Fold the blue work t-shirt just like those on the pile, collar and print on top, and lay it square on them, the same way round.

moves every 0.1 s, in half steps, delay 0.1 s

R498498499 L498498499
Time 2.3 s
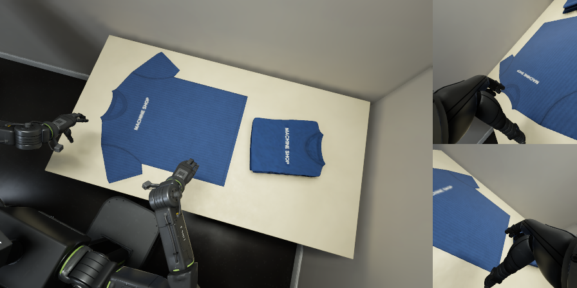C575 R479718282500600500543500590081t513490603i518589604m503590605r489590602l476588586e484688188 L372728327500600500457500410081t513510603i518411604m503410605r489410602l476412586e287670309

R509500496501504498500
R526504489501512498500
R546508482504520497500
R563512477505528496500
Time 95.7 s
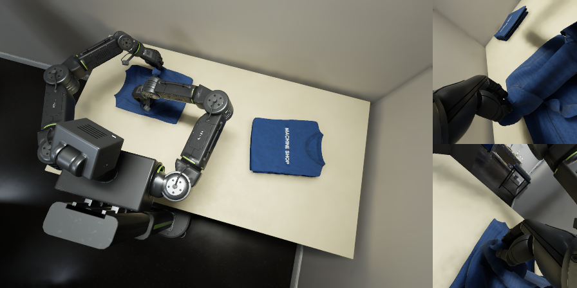C575 R424759374500600500407500538003t514533604i518549605m504548604r489546603l476546592e511693337 L436759422503599513401501516003t514464602i519448605m504449605r489453602l477452591e359709370

R469506506 L469504506497500501500
R459508509 L461508509
R450514512 L451512510497502501500
R445518513 L445518513497502501500
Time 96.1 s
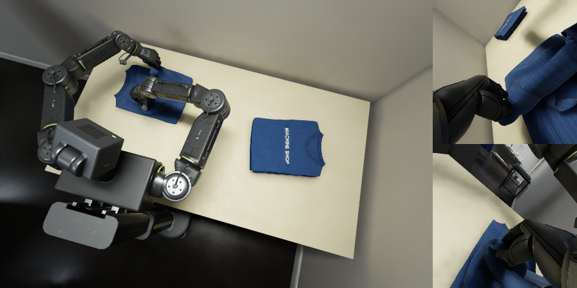C575 R420760375500600500407500538003t514533604i518549605m504548604r489546603l476546592e507694339 L432759423503599512401502516003t514464602i519448605m504449605r489453602l477452591e358709370

R440524513 L440524515496502503500
R436530513e437524520 L437528516495502502500
R438536514e435528519 L437534516
R440542513e435532515 L440540515495502502500e498514495
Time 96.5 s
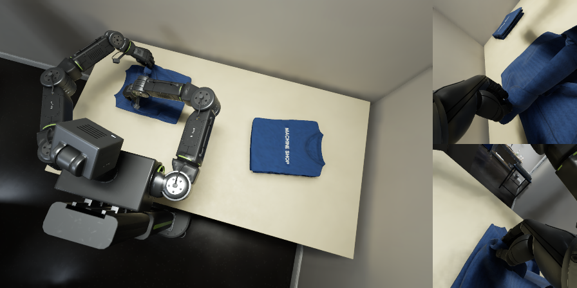C575 R410763378500600499407500538003t514533604i518549605m504548604r489546603l476546592e498697343 L423763426503599510401501517003t514464602i519448605m504449605r489453602l477452591e355712369

R448548513 L446544512496502503500
R453550511e451552505 L453546511495502504500
R461548509m500493497e461562501 L461544509
R469544506e470566497 L469542506496500503500
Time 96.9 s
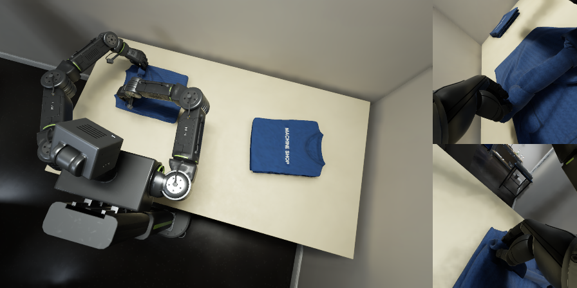C575 R401771380500600499407501538003t514533604i518549605m504548604r489546603l476546592e488703345 L413770428502600507402501518003t514464602i519448605m504449605r489453602l477452591e354714368

R477540504e478560495 L477536504
R486532501e485550494 L484530500
R491520500 L491518500
R496510498
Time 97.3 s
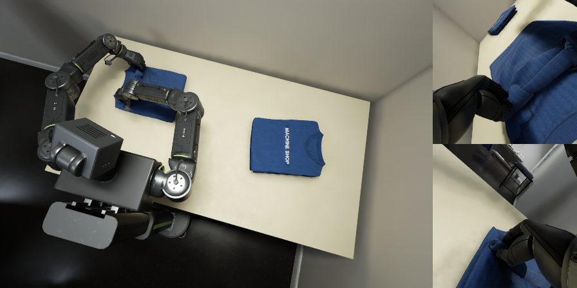C575 R397778382500600499407500538003t514533604i518549605m504548604r489546603l476546592e484712344 L409777429502600505402501518003t514464602i519448605m504449605r489453602l477452591e356717368

hold
hold
hold
hold
hold
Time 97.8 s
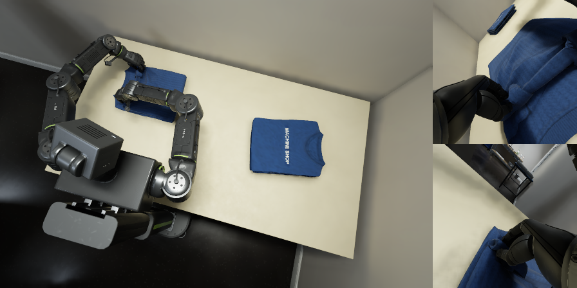C575 R396779382500600500407500538003t514533604i518549605m504548604r489546603l476546592e483714344 L408778430501600505402500518003t514464603i519448605m504449605r489453602l477452591e356718368

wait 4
R499500497t502525488i499485494m500494497r500498499 L499498497
R496500498t500514494i500492497m500497499r500501499l500503500e497516496 L496500498
R494500499t499501499i500499499m500501500r500504499l501505500e496522495 L494500499t501484493i498513496m500505498r501500500l500499500
R494500499t499495501i500501500m500503501r500505499l500506500e497526494 L494502499t499498499i499505499m500501500r501496500l500495500
R494502499t499493501i500504500m500505501r500507499l500506500e494524494 L494500499t499509502i500499500m500498501r500494500l500493500
R494502499t499494500i500503500r500504500e494522494 L494500499t499509502i500499500r500495500
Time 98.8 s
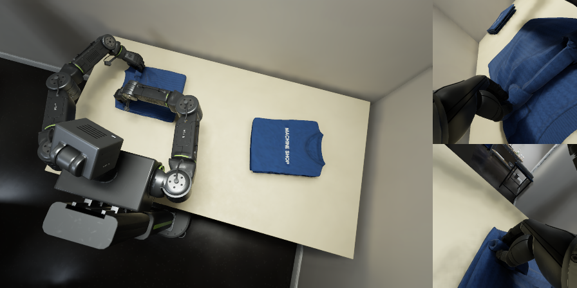C575 R395779382500600500407500538008t513530604i518551605m503550605r489549602l477550592e483716344 L407778430501600505402500518004t514466603i517449605m503449605r490452602l476451591e356718368

R493502501t499492500i500505500m500505500r500505500l500506500e491520495 L494500499t499511501i500495500m500495500r500494500l500494500
Rt500498500i500502500m500501500r500501500l500503500e491522495 L492500498t499506500i500498500m500498500r500498500l500498500
R494500499t500496500i500504500m500504500r500505500l500506500 L492500498t500506500i500495500m500495500r500495500l500495500
R494500499t500499500r500503500l500503500e492522493 L494500499t500501500i500498500m500498500r500498500l500498500
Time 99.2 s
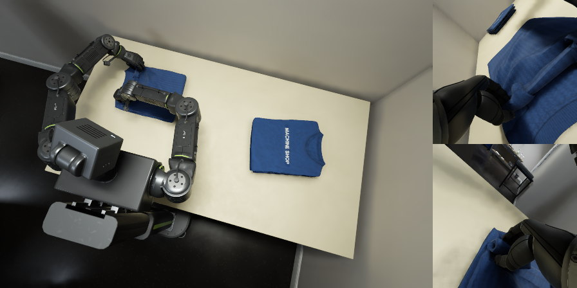C575 R394780382500600500407500538020t512522605i518555605m503555606r489555602l477556592e482720343 L406779430501600505402500518019t512477605i518445605m504445605r489445602l476443591e356718368

R494500499t500496500i500505500m500505500r500506500l500505500e492524493 L494500499t500504500i500495500m500495500r500494500l500494500
R493500501t500499500i500502500m500502500r500502500l500502500e490524493 L494500499t500501500i500498500m500498500r500497500l501498500
R487502502t500497500i500503500m500503500r500503500l500503500e483522493 L488500500t500503500i500496500m500496500r500496500l501496500
R480500503e476518494 L480500503i500498500m500498500l500499500
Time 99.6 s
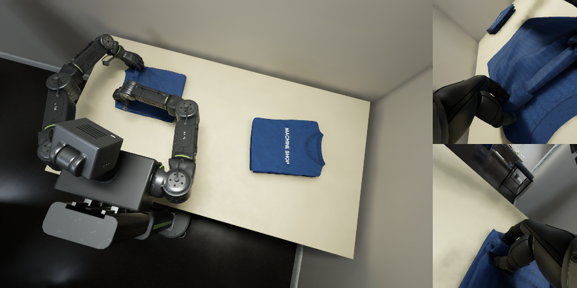C575 R393780382500600500407500538027t512520605i518559605m503559606r489560602l477561592e481723342 L405779431501600505402500518027t512480605i518441605m504441605r489441602l477439592e356718368

R476500503l500502500 L475500505t500502500i500498500m500498500r500498500l500498500
R475498505t500498500i500501500m500501500r500501500 L473498504t500502500i500499500m500499500
R474500506 L475498505r500499500
R474500506i500501500m500501500r500501500l500501500 L475498505i500499500m500499500r500499500l500499500
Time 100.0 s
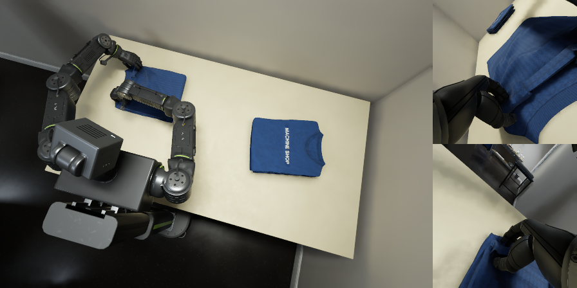C575 R389780383500600500407500538031t512518605i518561605m503561606r489562602l476563592e477725341 L401779432501600505402501518031t512482605i518439605m504439605r489438602l477437592e356718368

R472498505 L475498505
R473498504i500501500 L473498504t500501500r500499500l500499500
R473498504t501499500 L472498505
R475498505t501498500i500502500m500502500r500502500l500502500 L475496505t500503500i500498500m500498500r500498500l500498500
